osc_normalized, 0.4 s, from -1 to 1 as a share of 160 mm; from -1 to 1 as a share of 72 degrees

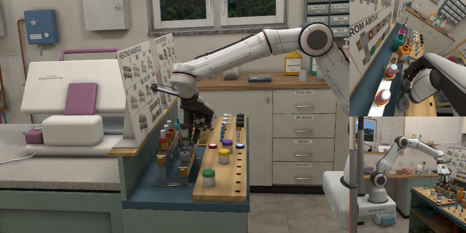R 663 -83 970, 10 2 -99, -24 -97 -4, 30, tips 22 42 176, 34 92 178, 9 94 177, -14 61 79, -31 59 72. Base. Camera 450 1349 1435, 17 -95 -25, -98 -17 -5

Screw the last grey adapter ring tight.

[-0.005, 0.007, -0.002, -0.012, 0.035, 0.520, 0.59, 0.000, 0.000, 0.000, 0.000, 0.000, 0.000, 0.000, 0.000, 0.000, 0.000, 0.000, 0.000, 0.000, 0.000, 0.000, 0.000, 0.000, 0.000]
